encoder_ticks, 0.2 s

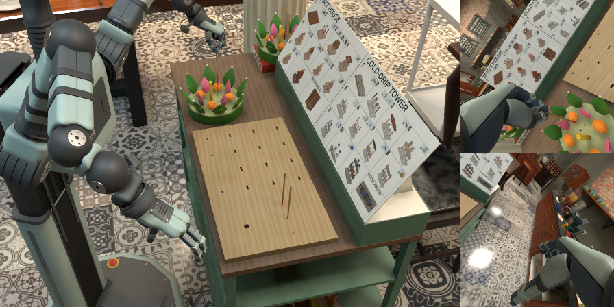R joints 155 -19 -61 118 -61 -15 -7, 443 -330 438, 0 0 -100, 100 0 0, 81, tips 13 -10 103, 18 89 104, 3 90 105, -11 90 102. L joints 152 37 -83 108 -57 -3 -44, 268 597 268, 1 1 -100, -96 -29 -1, 0, tips 13 -33 104, 20 -41 105, 5 -46 105, -8 -34 54. Torso joints 792. Base. Camera 695 -876 1214, -19 71 -68, 97 24 -2
3811,1838,1351,3396,1354,1882,1970,81,13,-10,103,18,89,104,3,90,105,-11,90,102,3775,2465,1105,3280,1403,2011,1546,0,13,-33,104,20,-41,105,5,-46,105,-8,-34,54,792,0,0,2048

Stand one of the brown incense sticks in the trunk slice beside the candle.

3811,1839,1350,3395,1354,1882,1969,81,13,-10,103,18,89,104,3,90,105,-11,90,102,3746,2540,1147,3244,1450,2074,1567,0,13,-34,104,20,-41,105,5,-46,105,-8,-34,54,792,0,0,2048
